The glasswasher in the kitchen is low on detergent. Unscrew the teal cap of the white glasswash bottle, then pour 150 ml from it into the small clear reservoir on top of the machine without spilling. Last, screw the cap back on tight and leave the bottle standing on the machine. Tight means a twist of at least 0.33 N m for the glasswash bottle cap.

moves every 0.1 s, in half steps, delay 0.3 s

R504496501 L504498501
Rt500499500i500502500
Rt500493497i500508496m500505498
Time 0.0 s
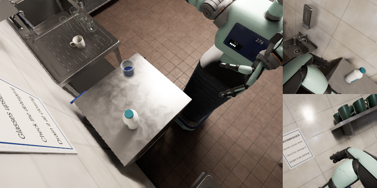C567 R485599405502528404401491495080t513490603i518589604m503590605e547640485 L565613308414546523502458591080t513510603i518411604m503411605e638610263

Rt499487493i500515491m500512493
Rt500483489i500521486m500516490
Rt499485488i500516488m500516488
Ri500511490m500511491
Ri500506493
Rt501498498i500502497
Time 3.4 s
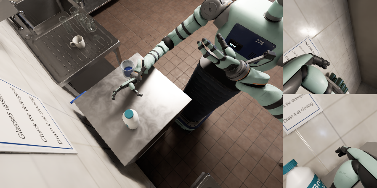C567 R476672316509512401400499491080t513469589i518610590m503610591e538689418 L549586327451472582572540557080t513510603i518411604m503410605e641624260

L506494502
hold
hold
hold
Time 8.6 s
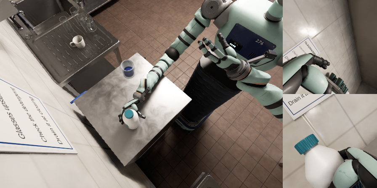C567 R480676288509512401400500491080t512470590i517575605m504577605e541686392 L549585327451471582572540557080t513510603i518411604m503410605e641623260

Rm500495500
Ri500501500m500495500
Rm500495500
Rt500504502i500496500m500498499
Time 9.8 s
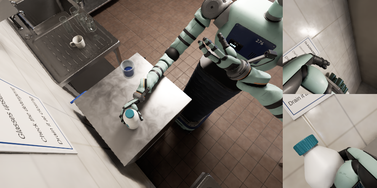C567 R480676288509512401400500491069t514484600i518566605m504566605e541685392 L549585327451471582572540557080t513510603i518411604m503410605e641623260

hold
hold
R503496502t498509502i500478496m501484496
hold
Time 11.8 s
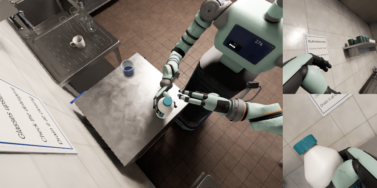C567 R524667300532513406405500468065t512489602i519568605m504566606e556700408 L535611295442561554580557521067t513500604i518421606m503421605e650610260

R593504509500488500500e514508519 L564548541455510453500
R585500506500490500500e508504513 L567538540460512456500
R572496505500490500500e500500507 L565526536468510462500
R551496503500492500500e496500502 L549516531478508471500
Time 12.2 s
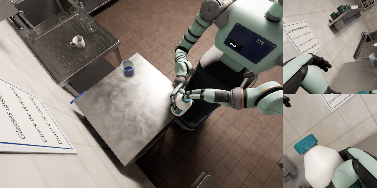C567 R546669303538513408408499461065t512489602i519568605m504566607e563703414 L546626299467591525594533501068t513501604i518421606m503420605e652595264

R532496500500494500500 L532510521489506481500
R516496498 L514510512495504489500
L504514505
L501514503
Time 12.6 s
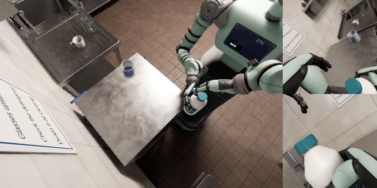C567 R561669304544512411410499456065t512489602i519568605m504566607e565704416 L560633305495600502599505489068t513501604i518421606m503420605e651585270

L502508504
L502502504
hold
hold
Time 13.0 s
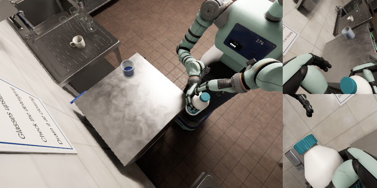C567 R563669303545512412411499455065t512489602i519568605m504566607e565704415 L561637306500600500599500488068t513501604i518421606m503420605e650585270

hold
hold
hold
L502498504
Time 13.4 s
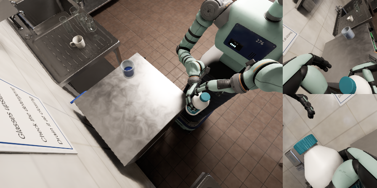C567 R563669304545512412411499455065t512489602i519568605m504566607e565704415 L561637306500600500599500488068t513501604i518421606m503420605e650585270

R501498503 L501498506
hold
hold
hold
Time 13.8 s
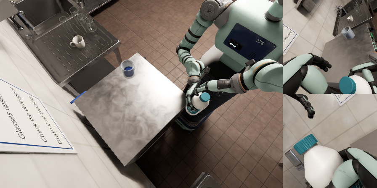C567 R563669303545512412411499455065t512489602i519568605m504566607e565704415 L561637306500600500599500488068t513501604i518421606m503420605e650586270

L504512501502500501500t500494500i500503500m500505500
L506530499
L504544501502500501500t500494500i500503500m500505500
L504548501502500501500t500494500i500503500m500505500
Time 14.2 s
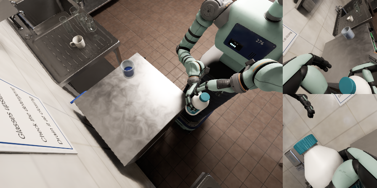C567 R563669303545512412411499455065t512489602i519568605m504566607e565704415 L561637306500600500599500488068t513501604i518421606m503420605e650585270

L503536502502500501500t500494500i500503500m500505500
L502520504t500495500i500503500m500505500
L502508504t500495500i500503500m500505500
Lt500495500i500504500m500505500
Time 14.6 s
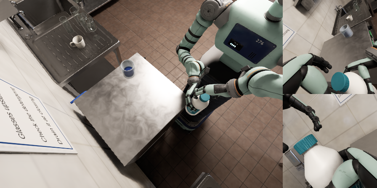C567 R563669303545512412411499455065t512489602i519568605m504566607e565704415 L562647306499600501599501488057t513495604i518424606m504426605e649590268

Lm500505500
Lt500496500i500504500m500505500
Lt500501500i500504500m500505500
Li500504500m500505500
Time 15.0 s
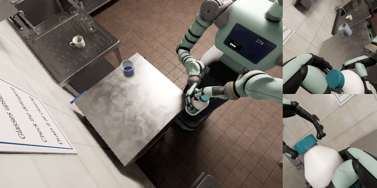C567 R563669303545512412411499455065t512489602i519568605m504566607e565704415 L562650306498600502599502488046t513489604i518428606m504432605e649591267

Li500505500m500505500
Li500505500m500505500
Li500505500m500505500
Li500506500m500505500
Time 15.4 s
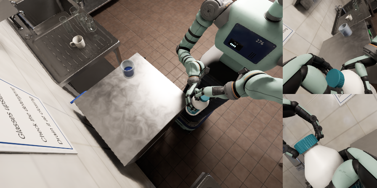C567 R563669303545512412411499455065t512489602i518568605m504566607e565704415 L562650306498600502599502488040t513488604i517433606m504438605e649591267

Li500506500m500501500
Li500506500
Lt500498500i500502499m500501499
Lt501484498i500509497m500506498
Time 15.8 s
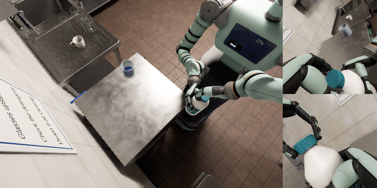C567 R563669303545512412411499455065t512489602i518568605m504566607e565704415 L562650306498600502599502488036t513489604i517438606m504443606e649591267

Lt502471493i500517494m500510496
Lt503463488i499522492m500512495
Lt502468490i499520493m500510496
L503496502500498500500t503465488i499524491m501512495
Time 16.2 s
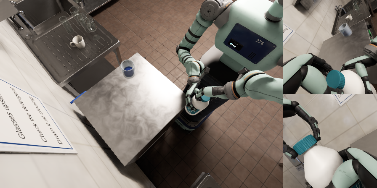C567 R563669303545512412411499455065t512489602i519568605m504566607e565704415 L562650306498600502599502488033t513489604i518441605m504444605e649591267

L502496501500482500500t502472493i500519494m501510497
L501498503500466500500t501475494i500517495m501509497
Rt501510502i498477496 L501498503500456500500
L501496503500448500500t505471492i499518494m500511496
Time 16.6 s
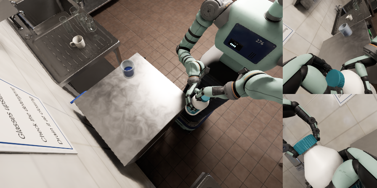C567 R563669303545512412411499455065t512489602i519568605m504566607e565704415 L562650306499600502599502488030t513486604i517442605m503445605e649591267

L501496503501444498500t509467490i498519493m500513495
L501496503501442498500t513464488i498521492m500514494
L502496501500442500500t517465489m500515494
L502496501500446500500t520465489i499519493
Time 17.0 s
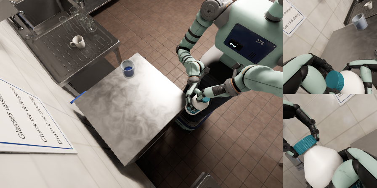C567 R563669303545512412411499454065t513489603i517568606m503566607e564704415 L562650306498600502598501520030t505487604i519444605m504444605e646586270

L502496501498466499500t524465489
Rt498509501m501487496 L503496502t526464488
R502496501
Lt528465487i495519492
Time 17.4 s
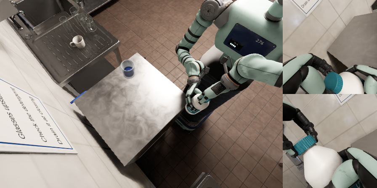C567 R563669303546512412412499453065t514489603i517568606m503566607e564704416 L562650306497600502581501558026t498485602i519446605m503445605e639582276

Rt498509501m500486496
hold
hold
L503496502500496500500t517463486m502511495
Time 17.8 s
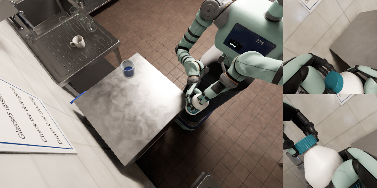C567 R563669303547512412412499453063t513491603i517568606m504566607e563704416 L562650306498600501579501561026t499484603i521446605m503445605e638581277

Lt501467488m502507497
Lt493469490i503524491
Lt488471491
Lt486470491
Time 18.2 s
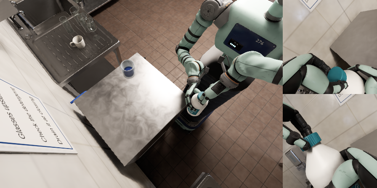C567 R562669304546512412411500454062t514492603i516569606m503566607e564704416 L562650305498600501578501562024t530483603i513442605m502451604e638581278

L499486504t496484497i502513497m500502499
L499470504t503499499i499500500m500500499
L502460504t504500499i499499500m500499499
L502458504t503500499i499499500
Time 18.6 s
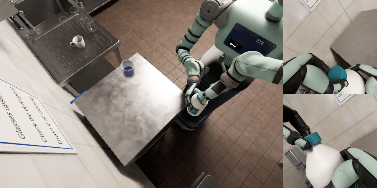C567 R562669304545512412411500454062t514492603i516569606m503566607e564704416 L562650305498600501578501563023t530483603i514442605m503451604e638581278

L502468504t502501499i500499499m500498500
Rt496508501i501476495 Lt494504501i501495500m500490501
Lt490508502i502490500m500486502
Lt488512502i502486500m500482502
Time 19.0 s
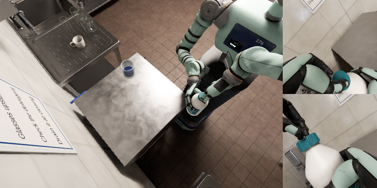C567 R563669303545512412411499455062t513492603i517569606m503566607e565704415 L562644306498600501578501563026t532484603i513440606m503450603e640578279

Lt488513501i503485500m501480501
Lt490509500i503491500
hold
Rt500508501 Lt496501500
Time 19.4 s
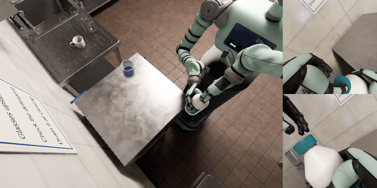C567 R563669303545512412411499455063t511492603i519568606m503566607e565704415 L562642306498600501578501563043t524490604i514431606m503437605e641578279

L503502502502500501500t498495500i501503500m500505500
L506510499502500504500m500505500
Rt501508501 L506520499i500503500m500505500
L504528501t499497500i500503500
